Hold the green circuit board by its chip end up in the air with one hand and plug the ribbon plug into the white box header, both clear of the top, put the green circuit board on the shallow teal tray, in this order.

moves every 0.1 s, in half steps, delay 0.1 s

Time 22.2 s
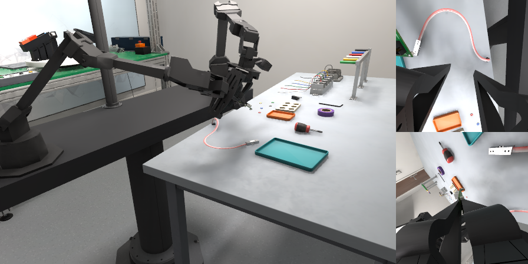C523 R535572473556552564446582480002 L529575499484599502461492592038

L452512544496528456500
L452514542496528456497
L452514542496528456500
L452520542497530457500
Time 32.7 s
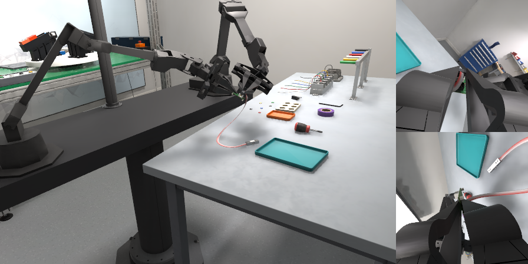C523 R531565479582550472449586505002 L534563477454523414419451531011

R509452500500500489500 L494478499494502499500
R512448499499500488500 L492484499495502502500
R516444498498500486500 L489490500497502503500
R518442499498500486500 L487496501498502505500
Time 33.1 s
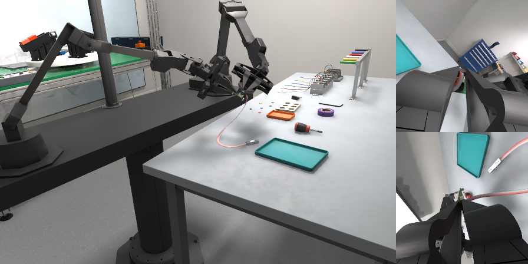C523 R532564479583549472450587505002 L534562476454521414419451531011

R518440499498498484500 L481506503500502504500
R517440501497498483500 L477512503502504505500
R515442500 L474516504
hold
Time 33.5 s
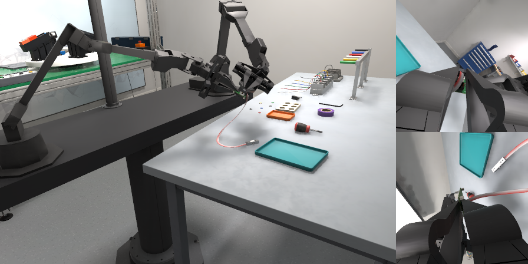C523 R533563479584547471452588505002 L535561476455519413419449531011

R513442501
hold
hold
R513436501497496488500 L468518503504508500500
R515432500495496487500 L465522504506508501500
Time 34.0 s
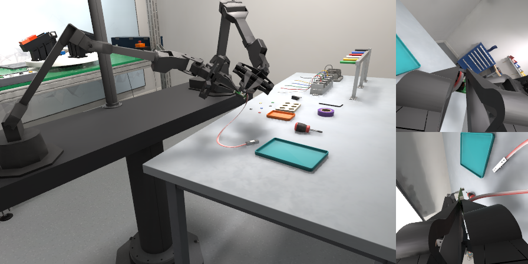C523 R533563478584546471453588504002 L535561476455519413420449530011

R518428499 L463526503508510501500
R520422500493494486500 L463528505510510502500
R522416499493494486500 L458530505511512500500
R522412499492494483500 L456532504
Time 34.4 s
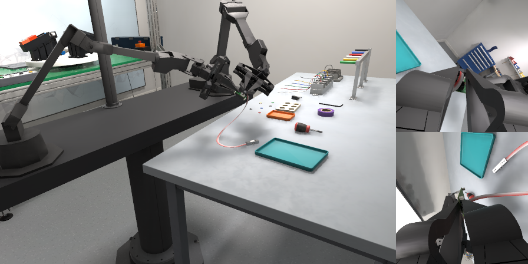C523 R534564479584546471452588501003 L535563476455520413421446529011

R521412496 L454530504
R519412497
hold
L450526504506514496500
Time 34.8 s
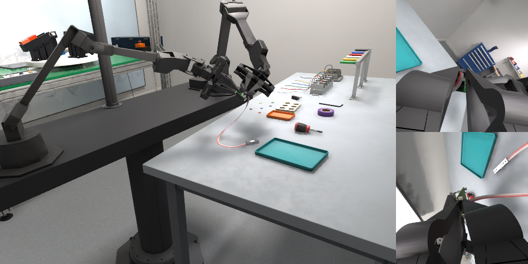C523 R534564479584546471452588500003 L536563476455520413421446528011

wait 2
R519408497496494480500 L447530505509514500500
R521404498494494475500 L447532507509516504500
R523402497493492473500 L443536505508516506500
R523404497493492473500 L439540508510518507500
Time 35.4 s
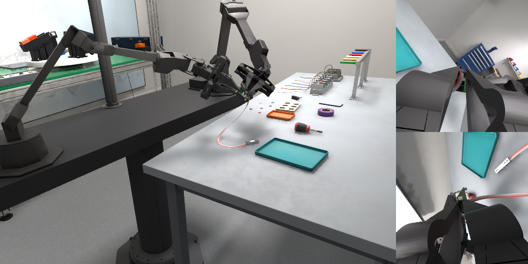C523 R535563478585544471454589501003 L536562476454519413423443528011

R521408498491492476500 L435544508
hold
hold
hold
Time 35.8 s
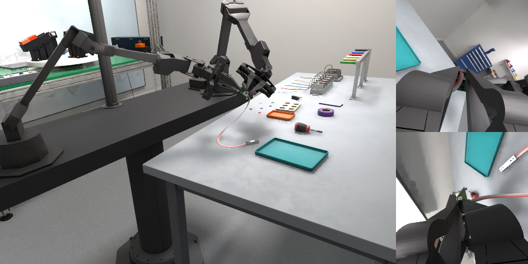C523 R536563478586542472456590499003 L537563476454518413424441528011

R504420500497496488500 L440530506506516492500
R497430501501498492500 L450518504502514486500
R488442501505502498500 L459506503498510479500
R483446503509504500500 L468492503495508478500
R480446504511504500500 L477478503492504483500
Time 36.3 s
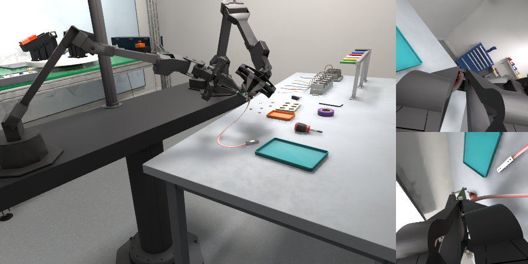C523 R535564478585544471454589500003 L536564476454520414422445529011

R483444503510502498500 L488466501492502488500
R485444504509502495500 L498458499
R485452504 L507454499
L512454497
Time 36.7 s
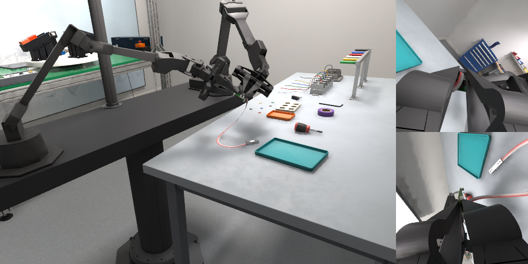C523 R532566479583549471450587503002 L534565476453523415419451531011

hold
hold
hold
hold
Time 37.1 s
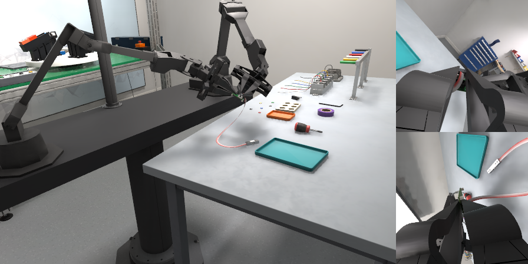C523 R531566479582549471450587504002 L532565477452524416419450532011

L522454495488494497510
L522454495488494497509
R500452500503500493500 L516456494490496498500
R503450499503498493500 L504454495
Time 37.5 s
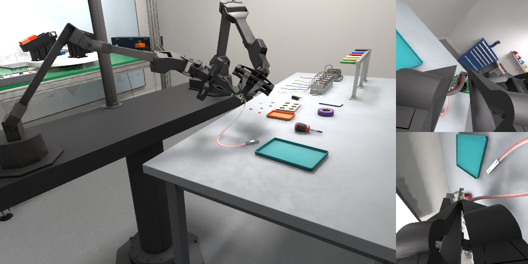C523 R531566479582549471450586504002 L535564477454523415418451531020

R505448498502496495500 L499452497493500501505
R506446496504492495500 L504454495495502502500
R507442494507490499500 L511462494494506504519
R510434493510484502500 L519468493488516501500
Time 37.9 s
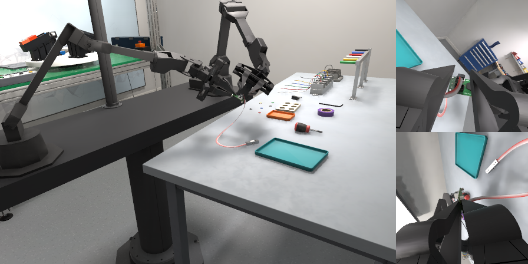C523 R531567479582551473448585502002 L534563477453524415419449531038

R510428493514480504500 L524476495483524499505
R510424492515474505500 L525492498481528498500
R510424492519472506500 L522496499481530498500
R510424492520468505500 L520498500482528496500
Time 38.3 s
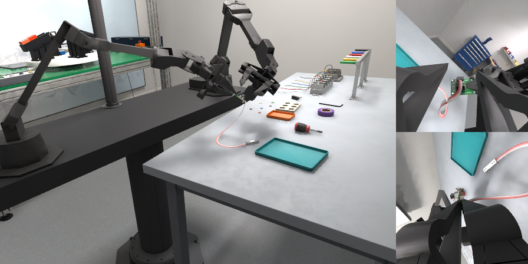C523 R532566479579559485440580496002 L537562477443518420424451543046

R510428493523466504500 L517498501483524494500
R511426494526464501500 L515498505484520491500
R511428494527464499500 L515498507486518487500
R510444493529464500500 L514498508490518484500
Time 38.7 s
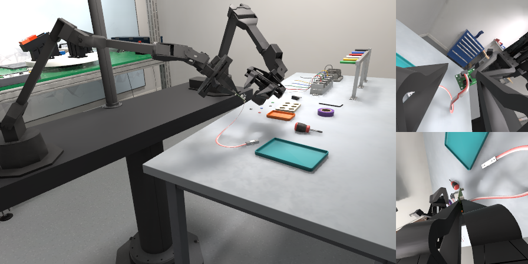C523 R532566477572568509433573487002 L540564478432515428430458557046

R508460493529464500500 L511494509490518482500
R507464494528464497500 L510482511488518477500
R508466493529464493500 L508470512488518473500
R510470493528464491500 L507466514490520469500
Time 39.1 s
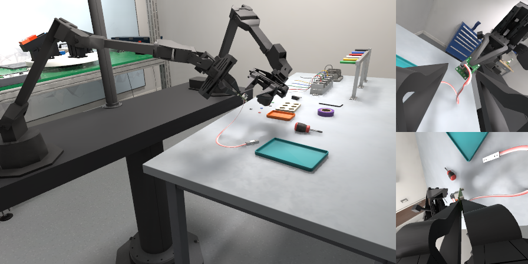C523 R532565476566568532435573480002 L541566480427520434432467565046

R510474493529464489500 L504464515493522466500
R510472493528466486500 L499462513493524466500
R507470494526470486500 L493466510495524467503
R505470498522476486500 L488480503497520472500
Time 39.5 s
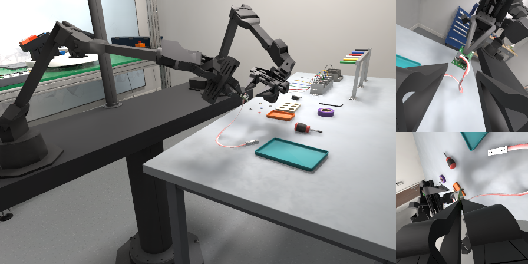C523 R533565475561561551442578476002 L541566483424531443435475572047

R505470498517484488500 L481490498499516478500
R506470501511490490500 L483490494
hold
hold
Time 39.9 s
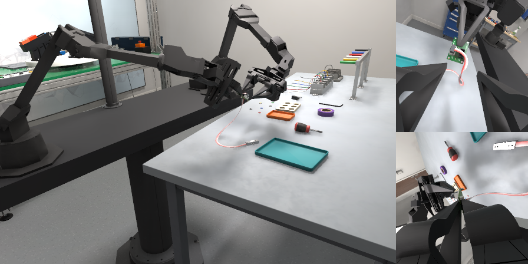C523 R533565474558554561447582477002 L538568484423540450439479577049

hold
L508478482493504497496
L513478475491508496493
L511482470491510496500
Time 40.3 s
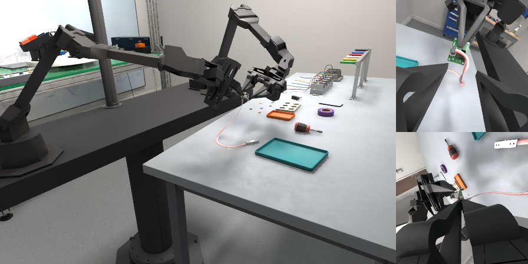C523 R533565474557554562448582477002 L538568483423541451440481578042

L506484472494510495500
L499486473
L491486476495504498500
L486488483
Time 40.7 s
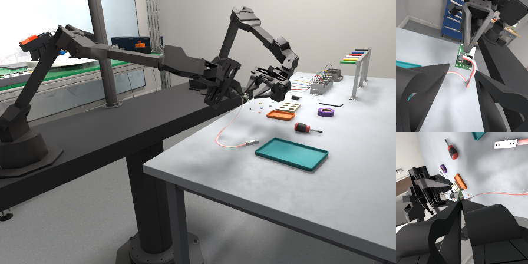C523 R533565474557554562448582477002 L540568479422542453443483580042

L491486487
hold
hold
L499486493496498500494
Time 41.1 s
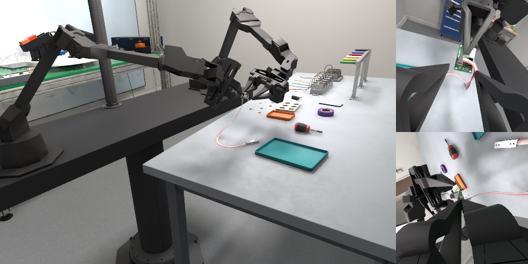C523 R533565474557554562448582477002 L538568478421542454444483581042

L494490493
L492492494497498501500
L487496494
L484496491499498502500
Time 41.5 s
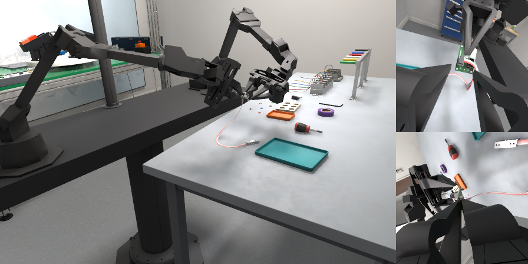C523 R533565474557554562448582477002 L538568478422541453443484581036

L484498491
hold
hold
L494492495
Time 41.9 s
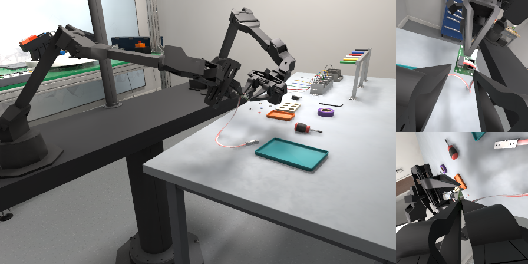C523 R533565474557554562448582477002 L536569477422541453443483580036

hold
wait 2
L495490498499500502496
L492488499499502502464
hold
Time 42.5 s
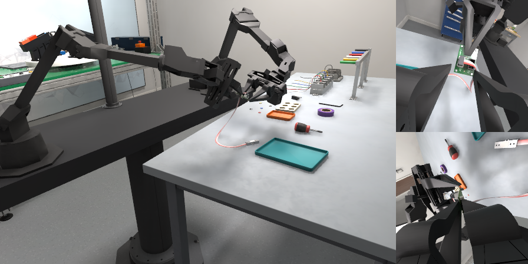C523 R533565474557554562448582477002 L536570477422541453443483580033

R505474504
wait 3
R505474502502500495511
hold
hold
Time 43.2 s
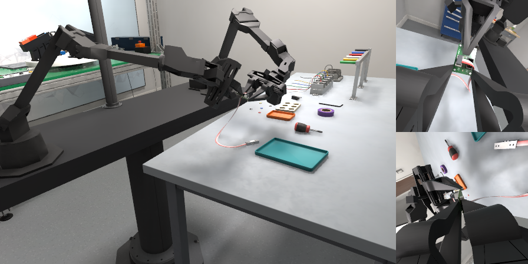C523 R533565474557554562448582477012 L536570477422541453443482580029

hold
R501464498501500494500
R493444490500500491500
R480428480
R464416468500502489500
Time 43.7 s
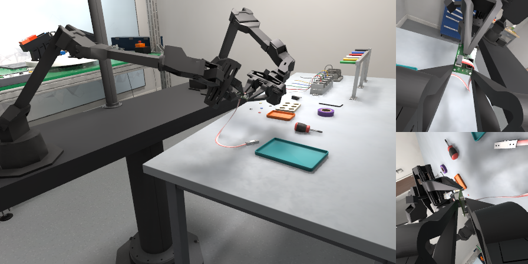C523 R532565474557554562447582477013 L536570477422541454443482580029

R447402456501502487508 L501482492497496497500
R432402452 L513470482497490492500
R425410453501502492505 L525464469500480485500
R427416463 L533464460503472479500
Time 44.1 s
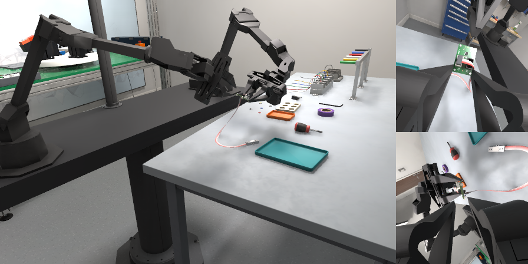C523 R524558468558553562449583477024 L537571476423543452441481578029

R442428474 L538462454504466476500
R464440488501500492500 L540464450507464475500
L542474451510464474500
L544492452514464473500
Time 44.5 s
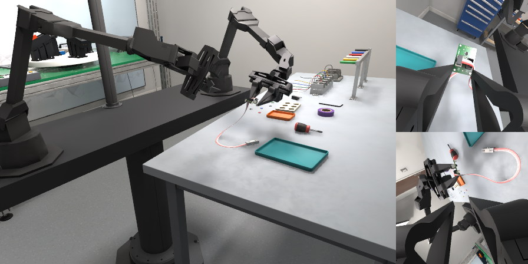C523 R516553463558553561449583477025 L543573471438555445426480564029

L544502452514464473500
L544506452514464473500
L545516450516464474500
L545522450516464474500
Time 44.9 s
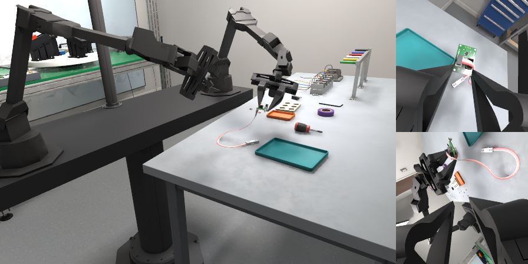C523 R516554463558553562449583477025 L550576465458569442412483544029

L545522448514464473500
L545522450515464472500
L544524452514468473500
L540526459513472475500
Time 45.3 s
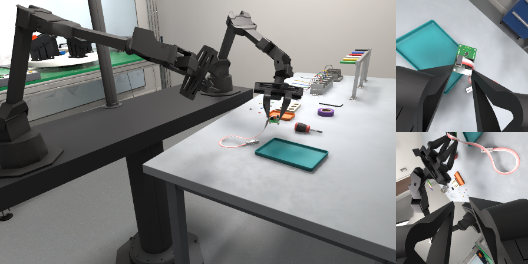C523 R516554463558553562448583477025 L557583458479580444403490522029

L535532467509478480500
L525538478505486485500
L516538485
L508528486
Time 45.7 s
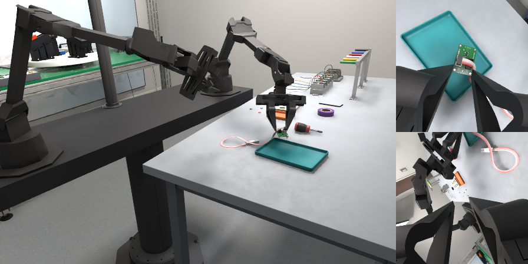C523 R516554463558553562448583477025 L562592455493586450400498510029

L503514488
L500502489496500498500
hold
hold
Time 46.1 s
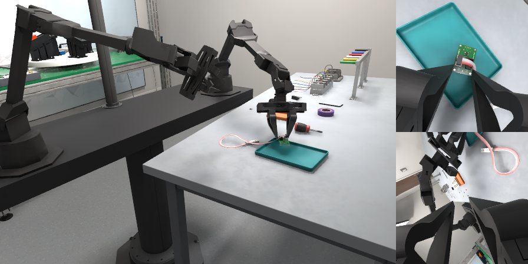C523 R516554463558553562448583477025 L563597454494586450400499509029

hold
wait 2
L499494493496500498500
L501508494498500495500
L501518494
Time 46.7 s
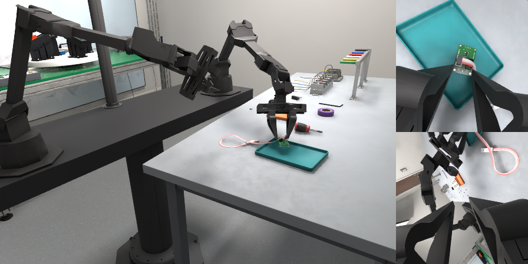C523 R516554463558553562448583477025 L563598455494587450400499509029

L498522495498498495500
L497518497498498495500
L498510495
L498502495
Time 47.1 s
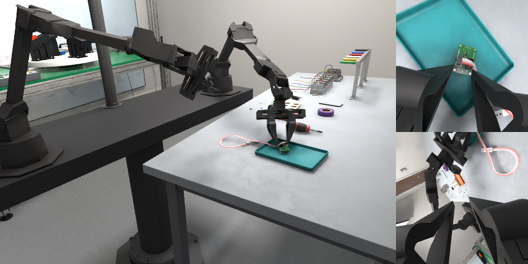C523 R516554463558553562448583477025 L563603455497587451400501508029

L498496495
hold
hold
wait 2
L496490494496500500510
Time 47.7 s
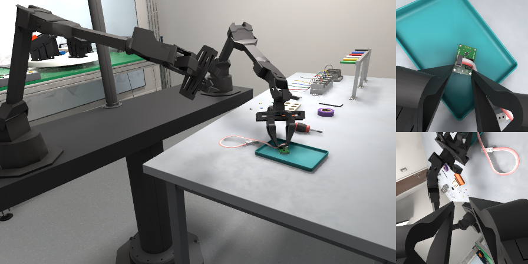C523 R516554463558553562448583477025 L563604454498587450400502508029

L496492494496500500507
L496490494
hold
L498486495
L504464495496500498500
L508442497495500498500
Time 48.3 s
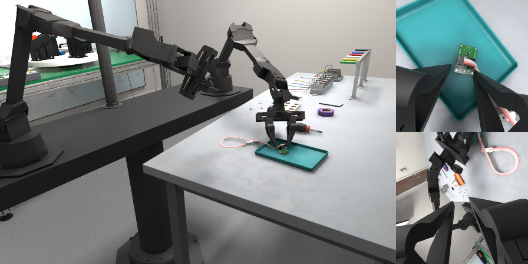C523 R516554463558553562448583477025 L563604454498586450400502508036

L510428502493500497500
L511412505493500497503
L511394509
L509382515490498498506
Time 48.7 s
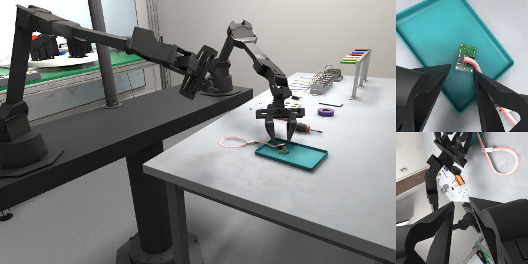C523 R516553463558553562448583477025 L563601456498587451400502508039

L508368521
L506360527490498498503
L506364527
L507378523
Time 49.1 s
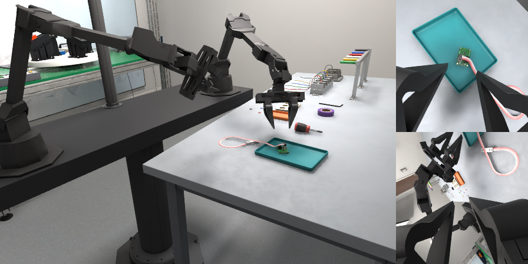C523 R516553463558553562448583477025 L563588460498587450400502508046

L507406514
L506432507
hold
hold
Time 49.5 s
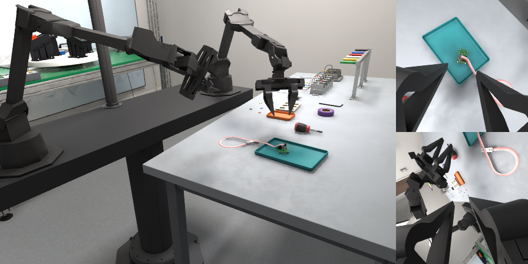C523 R516553463558553562449583477025 L563580463498587450400502508046

hold
hold
hold
hold
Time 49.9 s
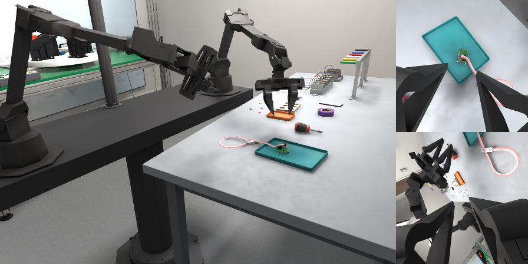C523 R516553463558553562449583477025 L563580463498587450400502508046

hold
hold
hold
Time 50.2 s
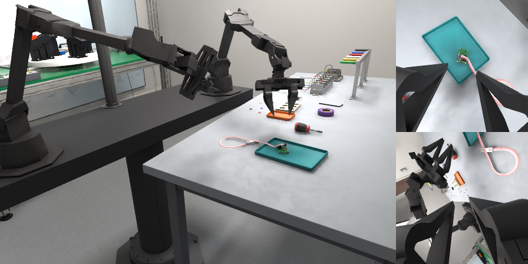C523 R516553463558553562449583477025 L563580463498587450400502508046

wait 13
R498458499
done
